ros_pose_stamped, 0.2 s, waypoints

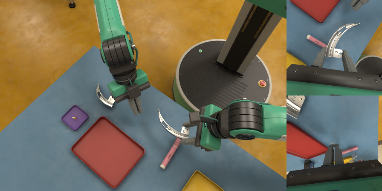R 671 -152 871, 23 45 -86, -90 44 0, 4. L 655 12 888, 18 -47 -86, -93 -37 1, 42. Camera 915 35 1610, -36 -24 -90, -57 82 0
right_pose: {position: {x: 0.6710, y: -0.1523, z: 0.8712}, orientation: {x: -0.510, y: 0.819, z: 0.137, w: 0.224}}
right_gripper: {position: 0.0042}
left_pose: {position: {x: 0.6550, y: 0.0118, z: 0.8881}, orientation: {x: 0.799, y: -0.542, z: 0.214, w: 0.150}}
left_gripper: {position: 0.0422}

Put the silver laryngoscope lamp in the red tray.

right_pose: {position: {x: 0.7182, y: -0.1560, z: 0.8770}, orientation: {x: -0.481, y: 0.837, z: 0.130, w: 0.228}}
right_gripper: {position: 0.0058}
left_pose: {position: {x: 0.6510, y: -0.0094, z: 0.8819}, orientation: {x: 0.799, y: -0.542, z: 0.214, w: 0.150}}
left_gripper: {position: 0.0322}
